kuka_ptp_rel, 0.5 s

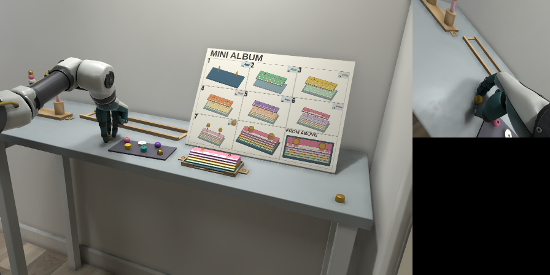R joints -6 25 109 33 -65 -13, 415 -305 15, 0 0 -100, 94 34 0, 32, tips 15 23 124, 24 70 125, 6 70 125, -10 40 66, -21 39 59. Torso joints 416. Base. Camera -365 -920 390, 87 34 -36, 38 -92 4

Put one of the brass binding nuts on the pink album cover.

GRIP(20.3)
SET_thumb({thumb_x 0.0, thumb_y 5.7, thumb_z 0.0})
SET_index({index_x 0.0, index_y -7.4, index_z 0.1})
SET_middle({middle_x 0.1, middle_y -8.3, middle_z -0.7})
